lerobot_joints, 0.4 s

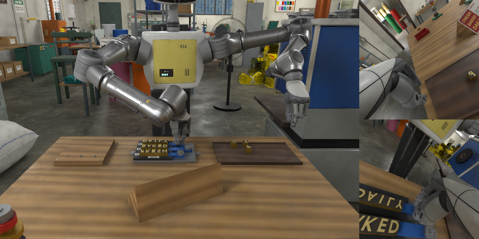R joints 80 38 -93 79 -50 77 71, 513 -39 37, -2 1 -100, -89 45 2, 13, tips 16 36 134, 26 61 134, 6 70 136, -11 47 60. L joints 80 91 -96 126 52 -43 68, 604 371 132, 0 0 -100, -100 9 0, 14, tips 15 -29 134, 16 -73 136, 7 -47 80, -11 -43 71. Torso joints 653. Base. Camera 1478 -184 478, -93 14 -34, 15 99 0
{"right_j1.pos": 80.1, "right_j2.pos": 37.6, "right_j3.pos": -92.5, "right_j4.pos": 78.6, "right_j5.pos": -49.6, "right_j6.pos": 76.7, "right_j7.pos": 71.1, "right_grip.pos": 13, "right_thumb_x.pos": 16.2, "right_thumb_y.pos": 36.1, "right_thumb_z.pos": 133.5, "right_index_x.pos": 25.6, "right_index_y.pos": 61.4, "right_index_z.pos": 133.7, "right_middle_x.pos": 5.8, "right_middle_y.pos": 70.1, "right_middle_z.pos": 135.6, "right_ring_x.pos": -10.6, "right_ring_y.pos": 46.9, "right_ring_z.pos": 60.1, "left_j1.pos": 80.0, "left_j2.pos": 91.3, "left_j3.pos": -96.2, "left_j4.pos": 125.8, "left_j5.pos": 51.6, "left_j6.pos": -43.3, "left_j7.pos": 67.5, "left_grip.pos": 14, "left_thumb_x.pos": 15.1, "left_thumb_y.pos": -29.4, "left_thumb_z.pos": 134.2, "left_index_x.pos": 16.2, "left_index_y.pos": -72.6, "left_index_z.pos": 135.9, "left_middle_x.pos": 7.0, "left_middle_y.pos": -46.6, "left_middle_z.pos": 80.1, "left_ring_x.pos": -10.5, "left_ring_y.pos": -43.5, "left_ring_z.pos": 71.4, "t1.pos": 652.8, "forward.pos": 0.0, "left.pos": 0.0, "turn_left.pos": 0.0}

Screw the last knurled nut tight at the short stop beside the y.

{"right_j1.pos": 80.0, "right_j2.pos": 39.9, "right_j3.pos": -93.1, "right_j4.pos": 81.6, "right_j5.pos": -48.6, "right_j6.pos": 70.1, "right_j7.pos": 78.2, "right_grip.pos": 0, "right_thumb_x.pos": 19.9, "right_thumb_y.pos": 73.3, "right_thumb_z.pos": 115.0, "right_index_x.pos": 22.6, "right_index_y.pos": 50.4, "right_index_z.pos": 128.7, "right_middle_x.pos": 5.1, "right_middle_y.pos": 44.3, "right_middle_z.pos": 122.9, "right_ring_x.pos": -10.6, "right_ring_y.pos": 46.9, "right_ring_z.pos": 60.2, "left_j1.pos": 79.9, "left_j2.pos": 91.2, "left_j3.pos": -96.3, "left_j4.pos": 125.7, "left_j5.pos": 51.5, "left_j6.pos": -43.2, "left_j7.pos": 67.5, "left_grip.pos": 14, "left_thumb_x.pos": 14.9, "left_thumb_y.pos": -29.5, "left_thumb_z.pos": 134.2, "left_index_x.pos": 16.0, "left_index_y.pos": -72.4, "left_index_z.pos": 135.9, "left_middle_x.pos": 6.9, "left_middle_y.pos": -46.6, "left_middle_z.pos": 80.2, "left_ring_x.pos": -10.5, "left_ring_y.pos": -43.5, "left_ring_z.pos": 71.5, "t1.pos": 653.5, "forward.pos": 0.1, "left.pos": 0.0, "turn_left.pos": 0.0}
